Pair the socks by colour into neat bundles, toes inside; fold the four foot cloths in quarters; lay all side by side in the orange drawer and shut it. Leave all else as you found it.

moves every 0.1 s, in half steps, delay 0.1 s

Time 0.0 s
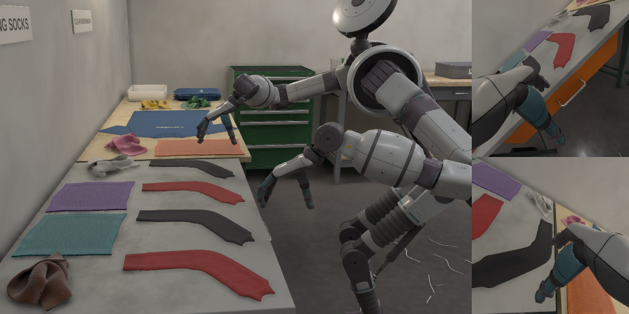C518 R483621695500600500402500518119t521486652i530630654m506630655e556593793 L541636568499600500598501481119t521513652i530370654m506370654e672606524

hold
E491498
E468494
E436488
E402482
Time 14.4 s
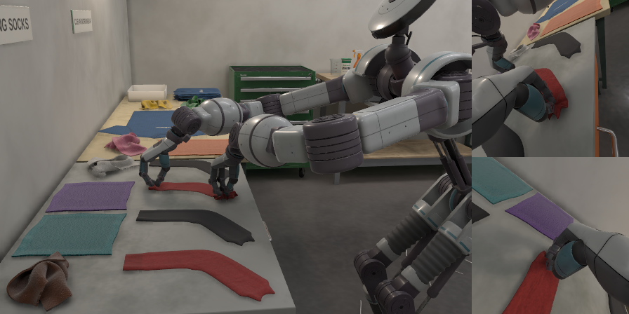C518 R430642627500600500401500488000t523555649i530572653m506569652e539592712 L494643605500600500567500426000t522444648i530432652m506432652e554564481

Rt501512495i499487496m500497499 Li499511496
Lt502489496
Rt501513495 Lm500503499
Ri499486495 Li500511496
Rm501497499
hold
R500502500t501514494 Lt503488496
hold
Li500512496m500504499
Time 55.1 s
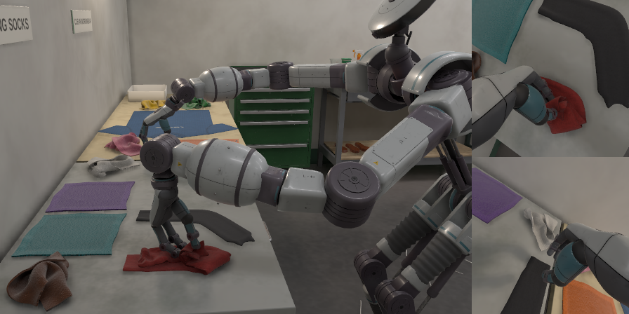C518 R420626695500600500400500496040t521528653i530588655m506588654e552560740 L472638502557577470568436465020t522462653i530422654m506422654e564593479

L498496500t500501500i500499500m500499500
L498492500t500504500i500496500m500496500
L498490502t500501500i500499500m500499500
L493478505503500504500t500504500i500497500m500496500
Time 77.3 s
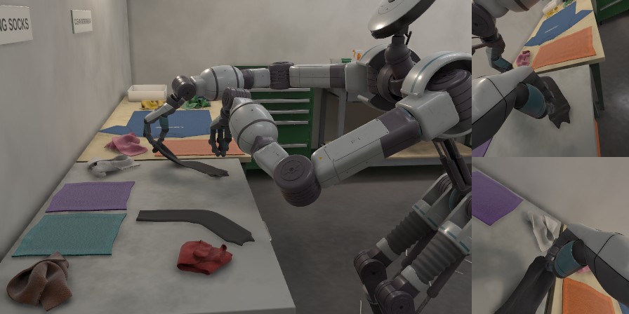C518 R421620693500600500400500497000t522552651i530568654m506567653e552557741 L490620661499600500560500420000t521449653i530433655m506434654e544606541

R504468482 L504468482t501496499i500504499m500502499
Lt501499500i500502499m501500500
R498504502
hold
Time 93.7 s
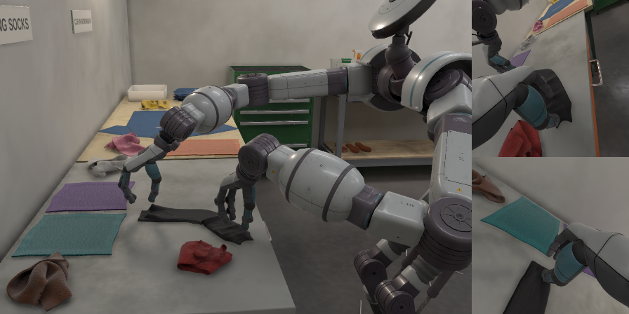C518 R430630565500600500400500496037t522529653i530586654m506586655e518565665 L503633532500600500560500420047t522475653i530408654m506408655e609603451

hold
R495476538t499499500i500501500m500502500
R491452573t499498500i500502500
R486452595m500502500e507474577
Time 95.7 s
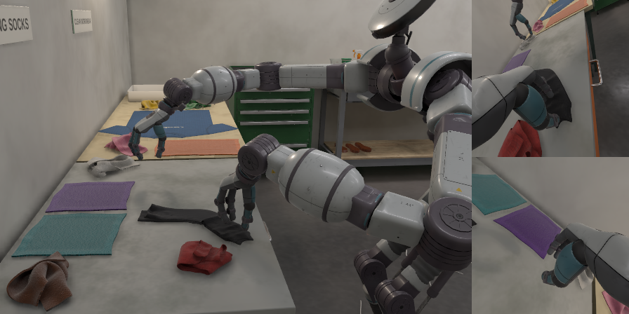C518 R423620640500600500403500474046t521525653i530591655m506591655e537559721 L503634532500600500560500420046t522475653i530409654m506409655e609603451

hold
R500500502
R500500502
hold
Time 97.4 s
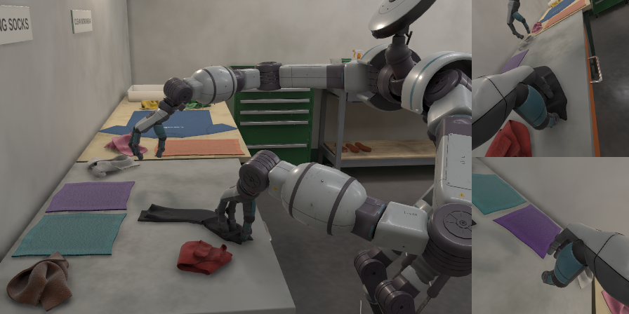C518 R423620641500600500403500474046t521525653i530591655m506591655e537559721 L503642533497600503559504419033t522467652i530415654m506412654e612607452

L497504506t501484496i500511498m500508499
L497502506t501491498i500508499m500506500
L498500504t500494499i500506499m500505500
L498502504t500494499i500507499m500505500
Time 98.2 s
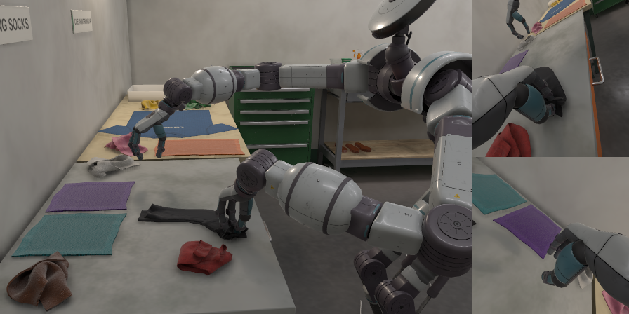C518 R423619641500600500403500474046t521525653i530591655m506591655e537559721 L501643535498600503559504419001t523449649i530428652m506427652e610608454

L498502502i499510497
L498502502t501488496i499511497
L498502502m500503500
Lt501487495i500512496m500503499
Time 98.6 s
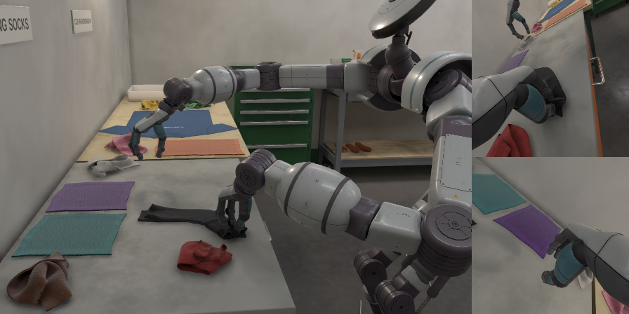C518 R423619641500600500403500474046t521525653i530591655m506591655e537559721 L501642536498600503559504419000t523449650i530428653m506429652e610608454

L500504502t501486495i500513496m500504499
L500504502m500504499
Lt501485495
L500504502i499513495m500504499
Lt501484494
Li499514495m501504499
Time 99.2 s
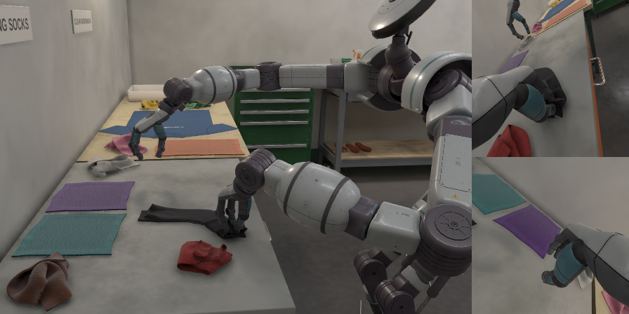C518 R423619641500600500403500474046t521525653i530591655m506591655e537559721 L501642536498600503559504419000t523450651i529429654m506431653e609608454

Lt501483494
hold
L498504500m500504498
Li500515494m500505498
hold
hold
Lt501482493
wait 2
L495488507493498495500
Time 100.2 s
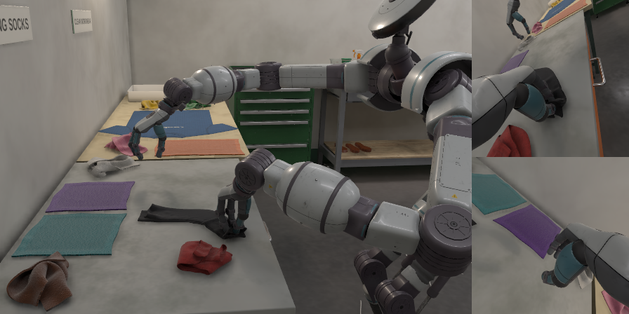C518 R423619641500600500403500474046t521525653i530591655m506591655e537559721 L501642536498600503559504419000t523449651i530429654m506432653e609608454

L490470515487496490500
L483462520485496490500
L483464522485496490500
L483468524487494488500
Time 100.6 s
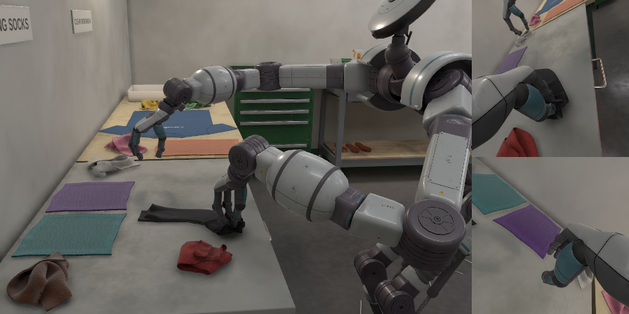C518 R422620641500600500403500474046t521525653i530591655m506591655e537559721 L498636540505600493561492421000t523449651i530429654m506432653e599606458

L481470522487494488500
L479474526487494490500
L476476529487492490500
L474478529487492490500
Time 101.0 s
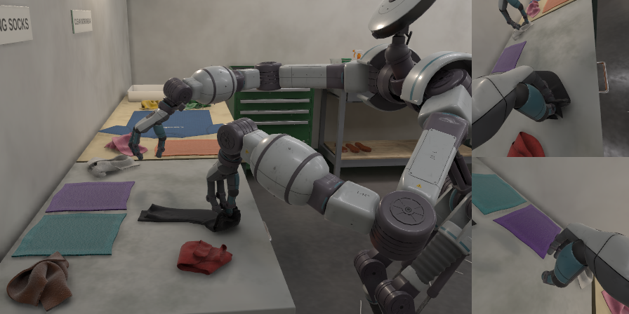C518 R423620641500600500403500474046t521525653i530591655m506591655e537559721 L494630544513598485564480426000t523449651i530429654m506432653e586603465

L474478531489492491500
L472482533489492491500
L472484533489492491500
L470488531489492491500
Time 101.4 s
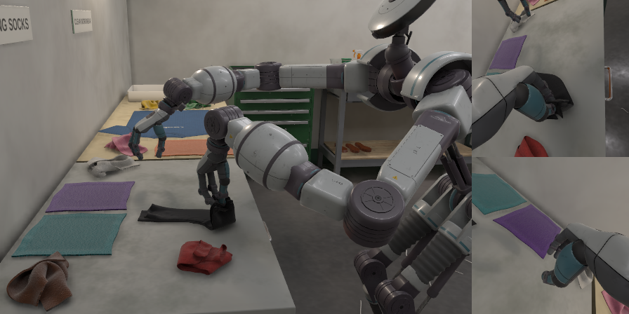C518 R423620641500600500403500474046t521525653i530591655m506591655e537559721 L489626551522595478566469432000t522449651i530429654m506432653e573601474

L468492530489490491500
L468498528489490491500
L469504526489490489500e452480545
L467508526489490489500
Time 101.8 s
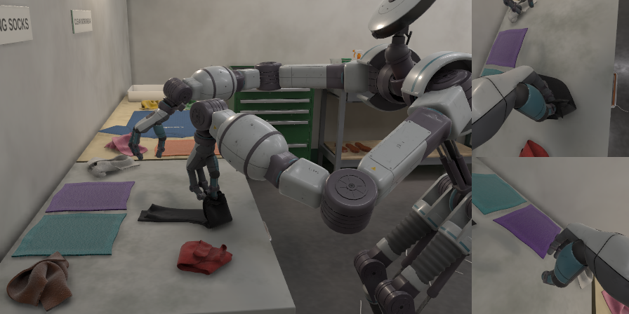C518 R423620641500600500403500474046t521525653i530591655m506591655e537559721 L482625557532591473568458440000t522449651i530429654m506432653e562597484

L465512526487490488500
L465516526487490488500
L465518524489492489500
L467520522491492489500
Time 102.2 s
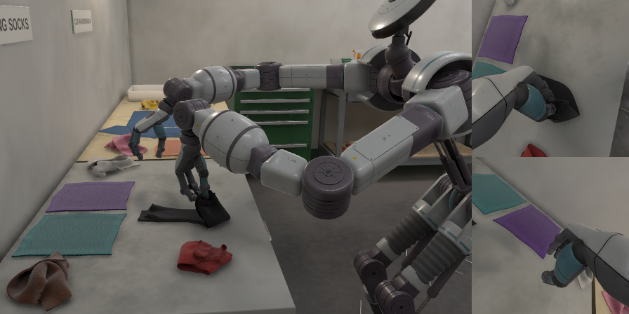C518 R423620641500600500403500474046t521525653i530591655m506591655e537559721 L475628562542585468568447449000t522449651i530429654m506432653e553594495

L470520518491490489500
L472524517493490491500
L474528517493492493500
L476532515493492493500t502482493
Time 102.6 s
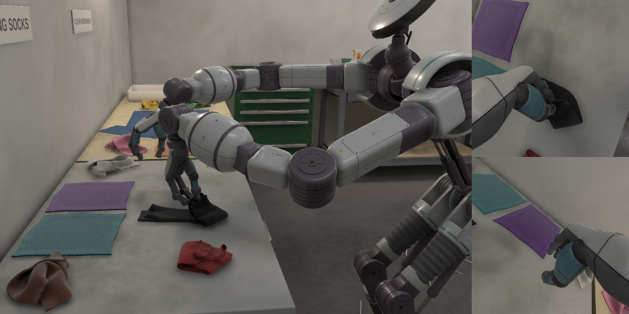C518 R423620641500600500403500474046t521525653i530591655m506591655e537559721 L469633566552579467566439457000t522449651i530429654m506432653e547593506

L478532511495494493500
L487522506
L496508502500498500500
hold
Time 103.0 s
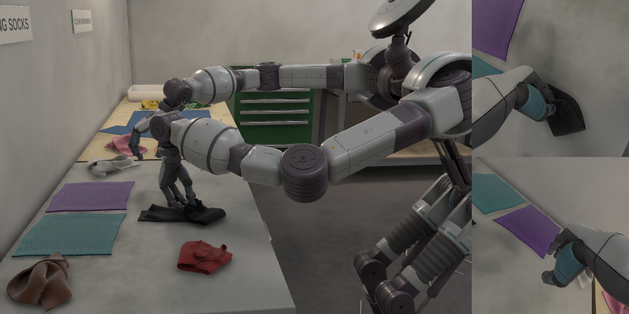C518 R422620641500600500403500474046t521525653i530591655m506591655e537559721 L466638567555576467566436461000t522449651i530429654m506432653e545593512

hold
hold
L499502506t501484494i500514495
L497504508t501488496i500511497m500503499
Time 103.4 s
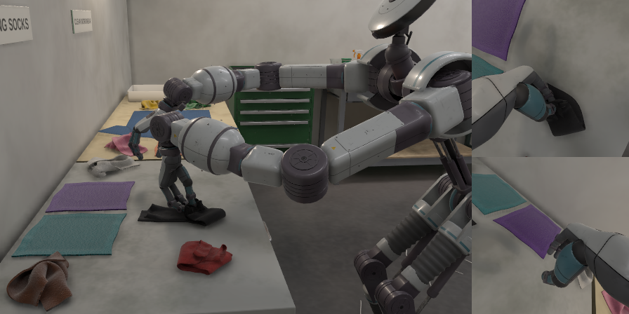C518 R423620641500600500403500474046t521525653i530591655m506591655e537559721 L466638568555577467566436461000t522450651i530429654m506432653e545593512

L497502508t500492498i500508498m500501500
L497500508t500501500i499502499m500497501
Lt499509501i499495500m500492501
Lt499511501i500494500m500491501
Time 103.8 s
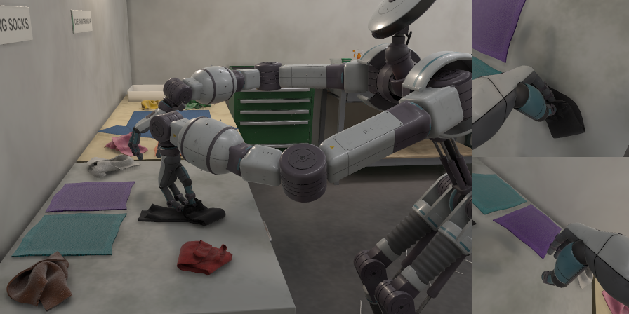C518 R423620641500600500403500474046t521525653i530591655m506591655e537559721 L466638569555577467566436461003t522453652i530429654m506429654e544593513

Lt499510501i500493501
Lt500504501i500497501m500498501
hold
Lt500501500i500499500m500499500
L498498502t500502500i500498500m500497500
Lt500500499i500500499m500499500
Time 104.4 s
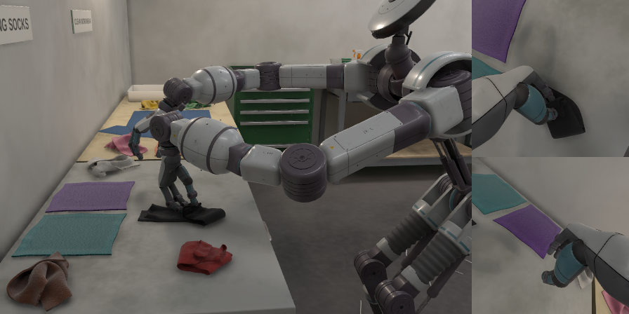C518 R423620641500600500403500474046t521525653i530591655m506591655e537559721 L466638569555577467566436461019t521462653i530423655m506423655e544593513

L500496500t500503500i500497500m500497500
L500494500t500501500i500499500m500499500
L498490502t500504500i500495500m500496499
L496484503502500502500t500501500i500499500m500499500
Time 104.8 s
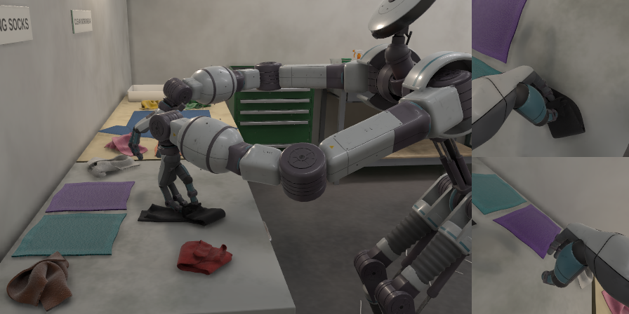C518 R423620641500600500403500474046t521525653i530591655m506591655e537559721 L465637569555577467566436461023t521464653i530420655m506420655e544592513

L491468509503500506500t500504500i500496500m500496500
L484454512505500511500t500502500i500499500m500499500
L481454510508500513500t500505500i500495500m500495500
L479466506510500515500t501501500i500499500m500499500e502488482
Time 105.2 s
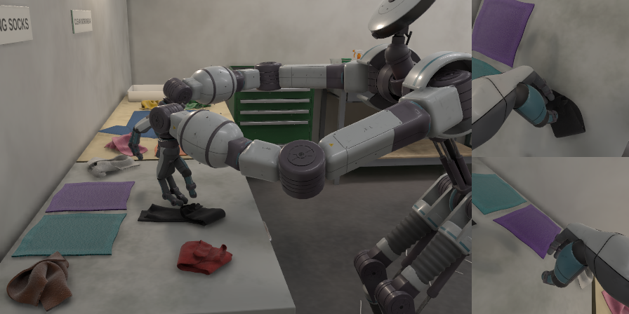C518 R423620641500600500403500474046t521525653i530591655m506591655e537559721 L463630571551581470569441459030t521467653i530417655m506417654e543589513

L476482499510496517500t501504500i500496500m500496500
L474492495510490517500t500501500i500499500m500499500
L473498491510482517500t500504500i500496500m500496500
L469498488510478521500t500501500i500499500m500499500
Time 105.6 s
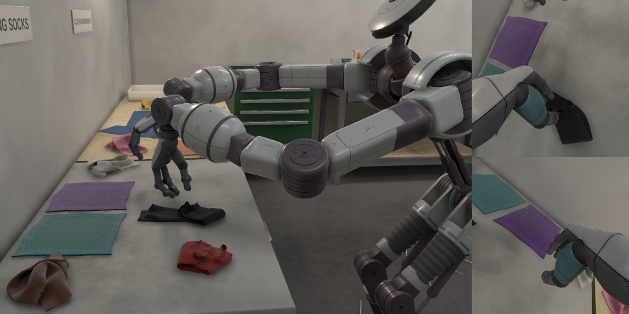C518 R423620641500600500403500474046t521525653i530591655m506591655e537559721 L457626572541588478578453459036t521470653i530414655m506414654e545590508

L467498488509474523500t500503500i500497500m500497500
L467498486509472523500i500499500m500499500
L465500486507470523500t500503500i500498500m500498500
L465500490505470523500
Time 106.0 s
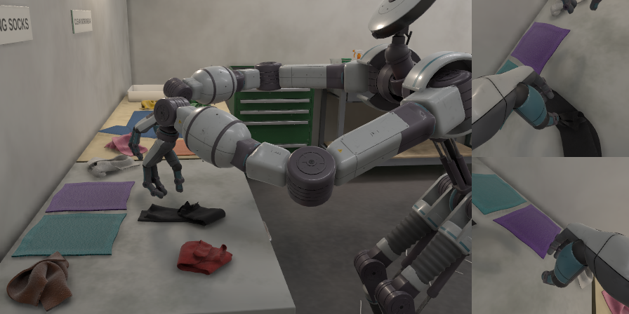C518 R423620641500600500403500474046t521525653i530591655m506591655e537559721 L449626569529595491591470473042t521473653i530411655m506411655e549594503

L467500492504474521500t500501500
L469504492502478520500
L469512492502480520500
L469522492502482518500
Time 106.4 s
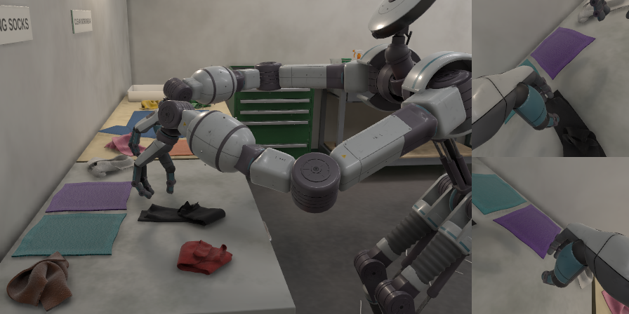C518 R423620641500600500403500474046t521525653i530591655m506591655e537559721 L441626568515599498598485491044t521474653i530410655m506410655e551597502

L467530492500484516500
L468532494500488516500
L482522498499492510500e504508498
hold
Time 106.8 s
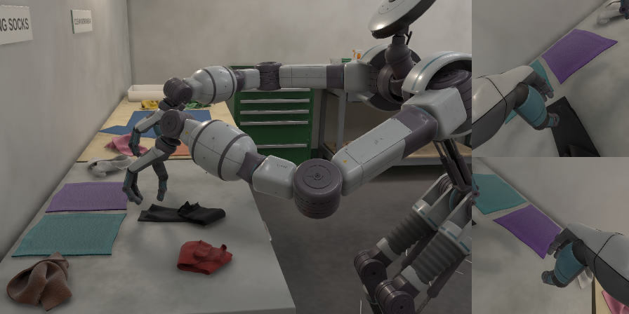C518 R423620641500600500403500474046t521525653i530591655m506591655e537559721 L434632566504600500600496501044t521474653i530410655m506410655e552600503

L498498498500500502500
L500500500
hold
hold
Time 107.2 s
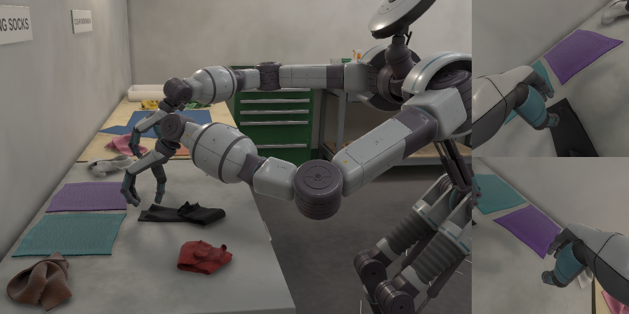C518 R423619641500600500403500474046t521525653i530591655m506591655e537559721 L434632566503600500600497502044t521474653i530410655m506410655e552600503

hold
L506508501
L514518502
L514524502
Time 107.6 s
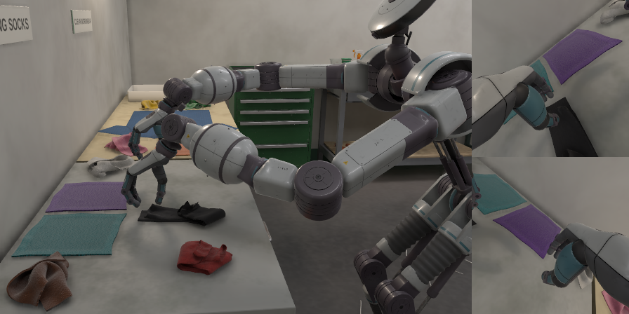C518 R423620641500600500403500474046t521525653i530591655m506591655e537559721 L435634566503600500600497502044t521474653i530410655m506410655e553601502

L510522501
L506522501
L504524500
L502526500
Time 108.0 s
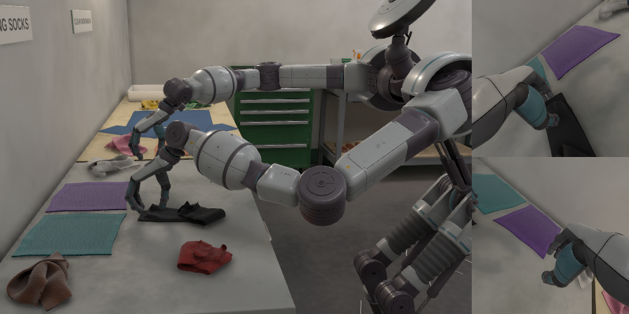C518 R423620641500600500403500474046t521525653i530591655m506591655e537559721 L437639567503600500600497502044t521474653i530410655m506410655e555604502

L500524500t500498500i500502500m500502500
L502514500t500499500i500501500m500501500
L506504501t501494499i500504499m500502499
L508504499t500499500i500502500m500501500
